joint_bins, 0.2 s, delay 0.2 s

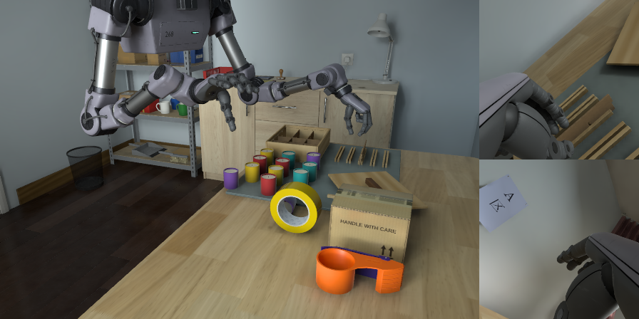R joints -17 9 140 146 36 -149, 475 -245 296, 80 -29 -53, 53 -7 84, 96, tips 15 -12 123, 26 105 124, 5 106 125, -16 106 122, -40 102 103. L joints 15 13 94 10 -72 5, 564 353 105, 0 -1 -100, -100 -8 0, 16, tips 15 -31 125, 22 -62 125, 5 -62 125, -11 -40 66, -27 -37 59. Torso joints 459. Base. Camera 979 -981 496, -54 77 -35, 82 57 -2

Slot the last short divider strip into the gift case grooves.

128 128 128 128 128 128 255 128 128 128 128 128 128 128 128 128 128 128 128 128 128 128 130 127 120 126 135 130 42 128 128 128 128 128 128 128 128 128 128 128 128 128 128 128 128 128 128 128
